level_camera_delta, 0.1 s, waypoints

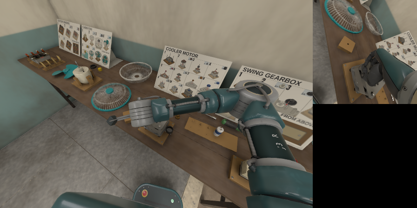R -54 454 289, 13 99 2, -21 0 98, 0, tips 16 38 106, 19 58 108, 6 44 63, -10 41 57, -22 41 51. Base. Camera 568, 0 76 65, 100 0 0

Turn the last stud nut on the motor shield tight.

R501500500500504500501t504521484i505477482m500501499r499501499l500500500 B500500500
